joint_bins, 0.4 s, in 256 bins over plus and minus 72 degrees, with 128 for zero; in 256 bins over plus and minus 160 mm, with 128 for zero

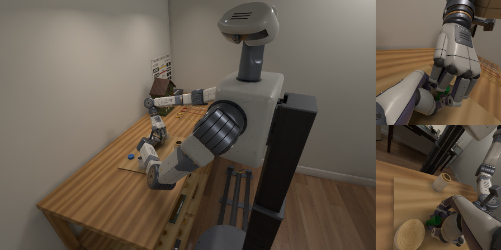R joints 64 16 -65 40 90 -105 -128, 575 -161 62, 1 1 -100, -87 49 0, 29, tips 15 24 125, 24 69 126, 6 69 125, -10 41 66, -22 39 60. L joints 35 2 -47 58 77 -35 7, 576 -155 29, -28 -77 -57, -94 34 0, 7, tips 15 -31 124, 15 -61 125, 7 -45 62, -10 -43 56, -22 -42 51. Torso joints 813. Base. Camera -70 616 711, 43 -75 -50, -87 -49 -1

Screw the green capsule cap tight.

133 117 113 121 111 116 77 78 128 128 128 128 128 128 128 128 128 128 128 128 128 128 128 128 128 128 128 128 128 128 0 128 128 128 128 128 128 128 128 128 128 128 128 128 128 128 128 128 128 128
